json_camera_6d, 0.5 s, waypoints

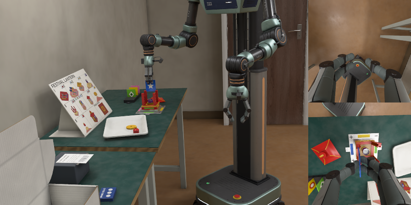R -23 -125 2059, 5 98 19, -20 20 -96, 0, tips 0 -8 145, 12 7 146, -12 7 147. L 356 69 1520, 7 96 26, -98 2 19, 26, tips 0 22 146, 12 -20 146, -12 -20 146. Base. Camera 583, -7 -96 -26
{"right": {"position": [-0.023, -0.125, 2.059], "rotation": [0.979, -0.013, -0.204, -0.197, 0.200, -0.960], "gripper": 0.000, "thumb": [0.000, -0.008, 0.145], "index": [0.012, 0.007, 0.146], "middle": [-0.012, 0.007, 0.147]}, "left": {"position": [0.356, 0.069, 1.520], "rotation": [-0.177, 0.265, -0.948, -0.982, 0.020, 0.189], "gripper": 0.026, "thumb": [0.000, 0.022, 0.146], "index": [0.012, -0.020, 0.146], "middle": [-0.012, -0.020, 0.146]}, "base": [0.000, 0.000, 0.000]}

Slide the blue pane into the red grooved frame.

{"right": {"position": [-0.020, -0.089, 2.069], "rotation": [0.979, -0.013, -0.204, -0.197, 0.200, -0.960], "gripper": 0.000, "thumb": [0.000, 0.007, 0.138], "index": [0.012, -0.003, 0.141], "middle": [-0.012, -0.006, 0.141]}, "left": {"position": [0.357, 0.069, 1.520], "rotation": [-0.176, 0.274, -0.946, -0.981, 0.025, 0.191], "gripper": 0.026, "thumb": [0.000, 0.022, 0.146], "index": [0.012, -0.021, 0.147], "middle": [-0.012, -0.021, 0.147]}, "base": [0.000, 0.000, 0.000]}
